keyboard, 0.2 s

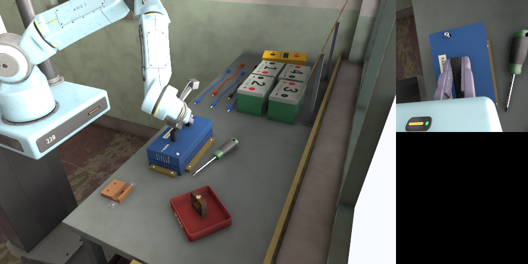R -47 489 786, 31 71 63, 89 1 -45, 15. Camera 582, -2 56 83, 100 4 0

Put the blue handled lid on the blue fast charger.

> r4 x14
